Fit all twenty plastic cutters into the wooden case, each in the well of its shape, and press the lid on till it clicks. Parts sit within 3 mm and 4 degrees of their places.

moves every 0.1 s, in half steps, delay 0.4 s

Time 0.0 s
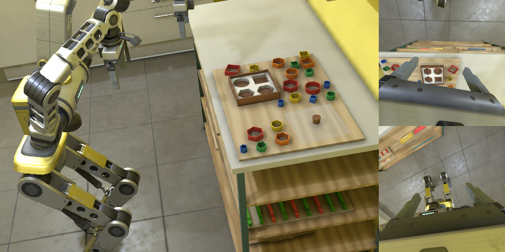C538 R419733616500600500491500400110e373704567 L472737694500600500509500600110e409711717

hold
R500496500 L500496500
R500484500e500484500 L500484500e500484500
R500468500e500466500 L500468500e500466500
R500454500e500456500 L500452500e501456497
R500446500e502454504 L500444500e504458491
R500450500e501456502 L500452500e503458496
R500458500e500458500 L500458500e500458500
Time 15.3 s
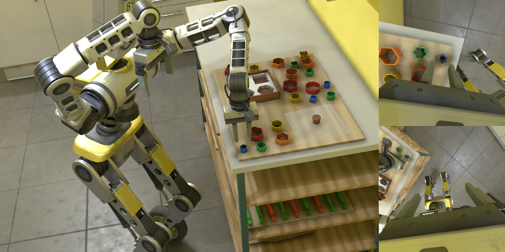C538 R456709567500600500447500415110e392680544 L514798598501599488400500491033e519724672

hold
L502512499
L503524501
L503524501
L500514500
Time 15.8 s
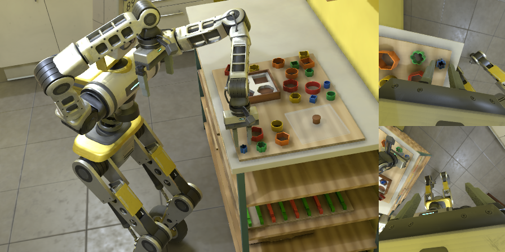C538 R456709567500600500447500415110e392680544 L514799597501599488400500490033e519724672

L499506498
L500502500498502501488
hold
L500500500500500500500
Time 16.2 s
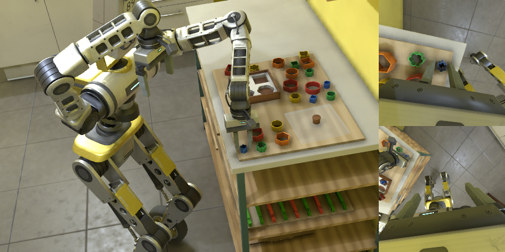C538 R456709567500600500447500415110e392680544 L515803597501599488400500490033e519726671

hold
L500496500
L500474500
L501452502
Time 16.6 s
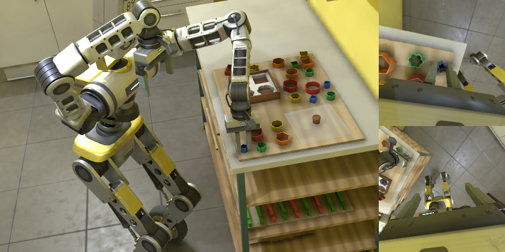C538 R456709567500600500447500415110e392680544 L515804597501599488400500491023e519726672

L503444505
L506450517500502500500
L514470542500508500500
L524490571500512500500
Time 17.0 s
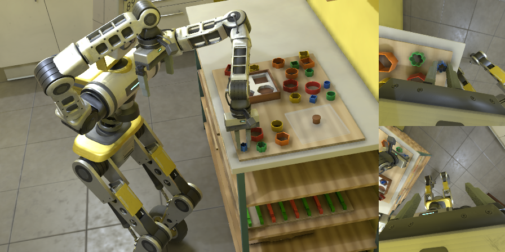C538 R456709567500600500447500415110e392680544 L515799597501599488400500491023e519724672

L536500598500516500500e492506600
L543502617500520500500
L545500625500520500500
L545502625502520499500
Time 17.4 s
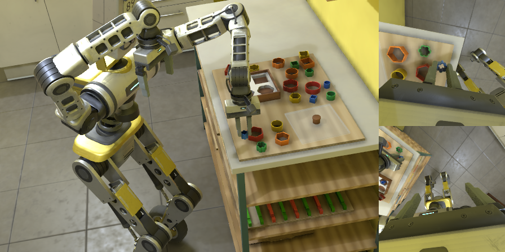C538 R456709567500600500447500415110e392680544 L518792605501599487400500496023e518722683

L545500625502522499500
L545500625503522501500
L545500625503520501500
L547500624502520499500
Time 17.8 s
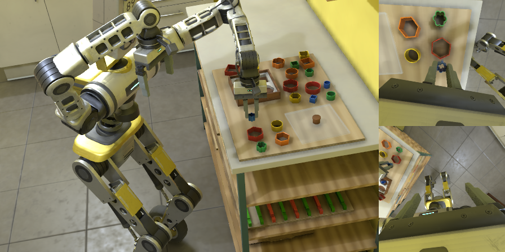C538 R456709567500600500447500415110e392680544 L528792634499599487401501513023e513727708

L543500617502520499500
L538502606502518499500
L530508581502514499500
L521514554500508500500
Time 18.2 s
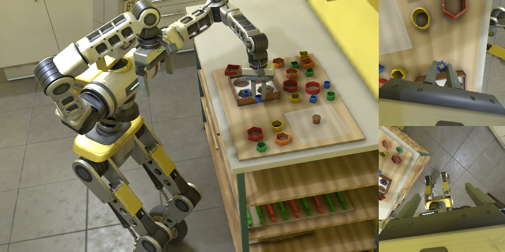C538 R456709567500600500447500415110e392680544 L536792658497599488403500526023e502736727

L511512526500504500500
L505506509
hold
hold
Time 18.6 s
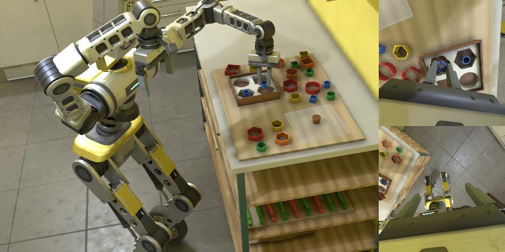C538 R456709567500600500447500415110e392680544 L542793676496599488407500536023e495741734

L501506497
L501516497
L500524500
L500528500
L500526500498500501500
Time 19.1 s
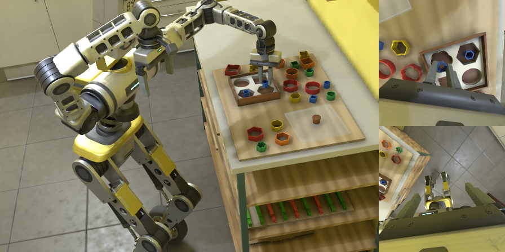C538 R456709567500600500447500415110e392680544 L543795677496599488407500536023e494741734

L500518500
L500508500
hold
hold
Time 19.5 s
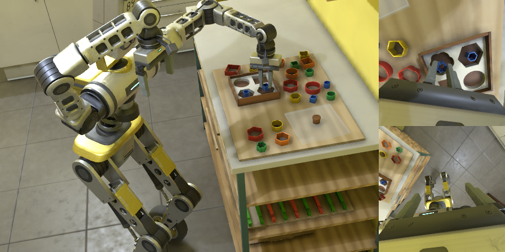C538 R456709567500600500447500415110e392680544 L543800677496599488407500536023e495742734

L500500500500500500506
hold
hold
hold
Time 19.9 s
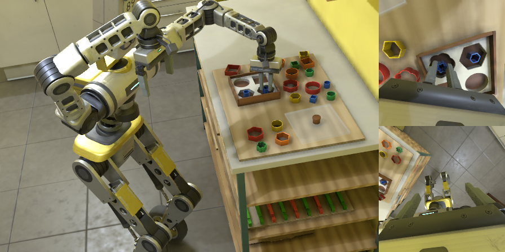C538 R456709567500600500447500415110e392680544 L543801677495599487407500536023e495742734

L500498500
L500480500
L500464500
L504468498
L512484494502502499500
L535496485504506498500e529476472
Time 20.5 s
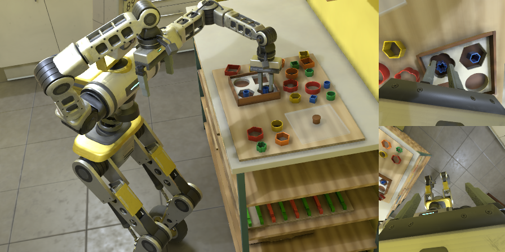C538 R456709567500600500447500415110e392680544 L543801677495599488407500536029e494742734

L557500476506508499503e544462453
L579500467507512496500
L595500461507514496500
L599500457507514496500
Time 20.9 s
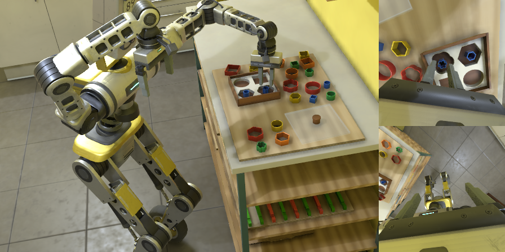C538 R456709567500600500447500415110e392680544 L546795675496599489408500538029e497739732

L599502457509514495500
L594502459508514494500
L585504464506514495500
L565518474504510496500
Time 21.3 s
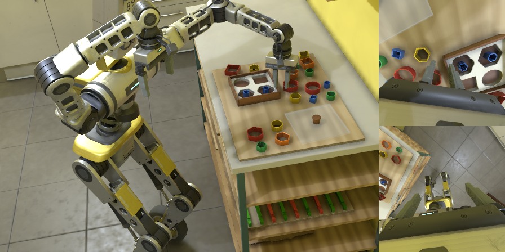C538 R456709567500600500447500415110e392680544 L563795669496600493411500545032e510732714

L545530482503506496500
L522524491
hold
hold
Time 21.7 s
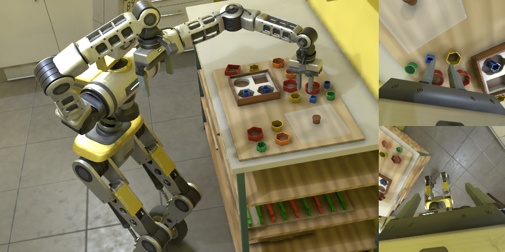C538 R456709567500600500447500415110e392680544 L583797660499600499416500555032e519734692

hold
L501514502500502500500
L499524503
L499524503
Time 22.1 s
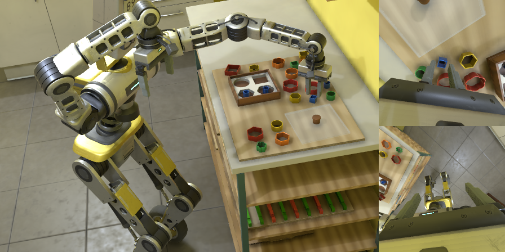C538 R456709567500600500447500415110e392680544 L586800659500600500417500555032e520736688

L500514500
hold
L500502500500500500487
hold
